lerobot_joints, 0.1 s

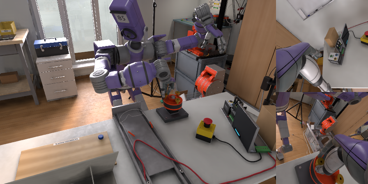R joints 122 24 -77 97 119 -78 -52, 424 45 137, 0 1 -100, -57 82 1, 22, tips 16 27 125, 24 64 126, 6 64 126, -10 40 66. L joints 153 82 -63 120 89 -115 51, 380 372 335, 0 0 -100, -94 -34 0, 96, tips 15 12 123, 21 -106 124, 4 -106 125, -13 -107 122. Torso joints 298. Base. Camera 1212 -469 688, -79 35 -50, 41 91 -1
{"right_j1.pos": 122.3, "right_j2.pos": 24.0, "right_j3.pos": -77.2, "right_j4.pos": 97.1, "right_j5.pos": 118.5, "right_j6.pos": -78.4, "right_j7.pos": -52.0, "right_grip.pos": 22, "right_thumb_x.pos": 15.7, "right_thumb_y.pos": 27.4, "right_thumb_z.pos": 125.1, "right_index_x.pos": 23.6, "right_index_y.pos": 63.8, "right_index_z.pos": 125.8, "right_middle_x.pos": 6.3, "right_middle_y.pos": 64.2, "right_middle_z.pos": 125.8, "right_ring_x.pos": -9.7, "right_ring_y.pos": 40.0, "right_ring_z.pos": 66.2, "left_j1.pos": 152.7, "left_j2.pos": 82.3, "left_j3.pos": -63.0, "left_j4.pos": 119.5, "left_j5.pos": 89.3, "left_j6.pos": -114.9, "left_j7.pos": 50.9, "left_grip.pos": 100, "left_thumb_x.pos": 15.1, "left_thumb_y.pos": 12.0, "left_thumb_z.pos": 123.1, "left_index_x.pos": 21.1, "left_index_y.pos": -105.7, "left_index_z.pos": 124.2, "left_middle_x.pos": 4.0, "left_middle_y.pos": -106.2, "left_middle_z.pos": 125.3, "left_ring_x.pos": -12.5, "left_ring_y.pos": -106.9, "left_ring_z.pos": 121.6, "t1.pos": 298.0, "forward.pos": 0.0, "left.pos": 0.0, "turn_left.pos": 0.0}

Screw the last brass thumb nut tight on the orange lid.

{"right_j1.pos": 124.8, "right_j2.pos": 30.4, "right_j3.pos": -80.1, "right_j4.pos": 108.1, "right_j5.pos": 108.5, "right_j6.pos": -65.7, "right_j7.pos": -25.8, "right_grip.pos": 6, "right_thumb_x.pos": 15.6, "right_thumb_y.pos": 32.5, "right_thumb_z.pos": 123.6, "right_index_x.pos": 23.6, "right_index_y.pos": 61.8, "right_index_z.pos": 125.7, "right_middle_x.pos": 6.3, "right_middle_y.pos": 62.2, "right_middle_z.pos": 125.8, "right_ring_x.pos": -9.7, "right_ring_y.pos": 40.0, "right_ring_z.pos": 65.6, "left_j1.pos": 152.9, "left_j2.pos": 82.2, "left_j3.pos": -62.9, "left_j4.pos": 119.5, "left_j5.pos": 89.3, "left_j6.pos": -115.0, "left_j7.pos": 51.0, "left_grip.pos": 100, "left_thumb_x.pos": 15.1, "left_thumb_y.pos": 12.0, "left_thumb_z.pos": 123.1, "left_index_x.pos": 21.1, "left_index_y.pos": -105.7, "left_index_z.pos": 124.2, "left_middle_x.pos": 4.0, "left_middle_y.pos": -106.2, "left_middle_z.pos": 125.3, "left_ring_x.pos": -12.5, "left_ring_y.pos": -106.9, "left_ring_z.pos": 121.6, "t1.pos": 297.4, "forward.pos": -0.1, "left.pos": 0.2, "turn_left.pos": 0.0}
